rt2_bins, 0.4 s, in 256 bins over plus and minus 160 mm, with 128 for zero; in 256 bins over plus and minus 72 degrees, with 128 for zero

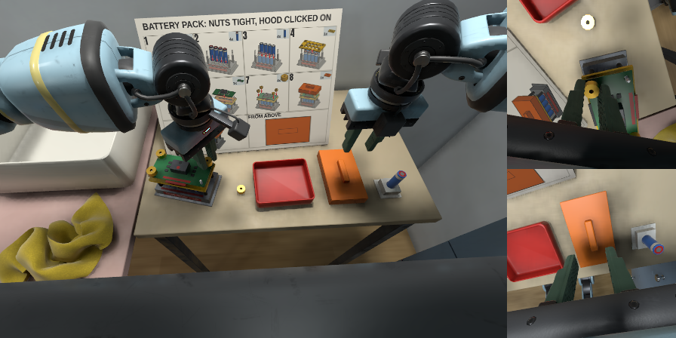R 462 -227 931, 1 0 -100, 1 -100 0, 36. L 467 79 895, 0 0 -100, -75 66 0, 18. Base. Head -3 58. Camera 182 -4 1299, 53 -3 -84, -5 -100 0

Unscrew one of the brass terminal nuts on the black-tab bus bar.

0 128 128 128 128 128 128 171 128 128 128 127 127 215 227 128 128 128 128 128
